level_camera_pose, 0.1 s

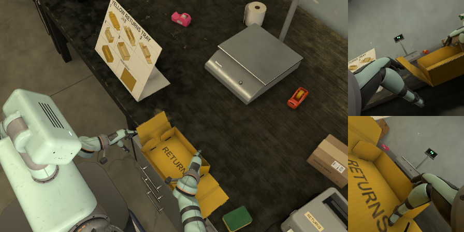R 93 1230 573, 13 88 45, 39 -46 79, 64, tips 13 -14 100, 13 89 103, 5 37 63. L -164 1205 660, 66 74 9, -54 56 -63, 60, tips 13 10 103, 12 -88 104, 5 -37 63. Base. Camera 2062, 0 84 55, 100 0 0
R523807393513588545539454579064t500500500i500500500m500500500 L459801415566574509446556437060t500500500i500500500m500500500 B500500500

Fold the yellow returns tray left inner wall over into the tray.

R523810393512589544539455580049t504499500i502484504m500501503 L466798412568572512447560440061i501497498
